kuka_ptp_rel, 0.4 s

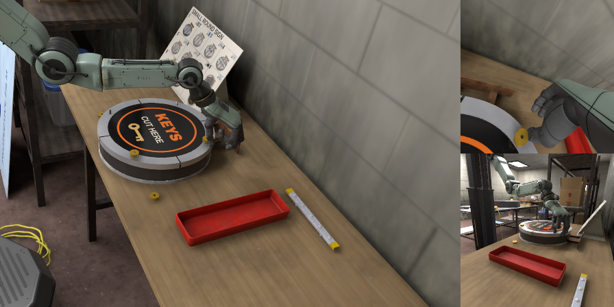R joints 30 40 55 -4 -59 8, 737 -376 100, -1 1 -100, 80 -60 -1, 33, tips 19 30 149, 31 82 150, 9 82 150, -13 48 80. Torso joints 708. Base. Camera -54 -1223 908, 57 57 -59, 78 -61 16

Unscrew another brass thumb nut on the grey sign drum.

PTP_REL {A1 -3.19, A2 -0.14, A3 0.22, A4 -2.12, A5 -0.40, A6 3.68}
GRIP(32.3)
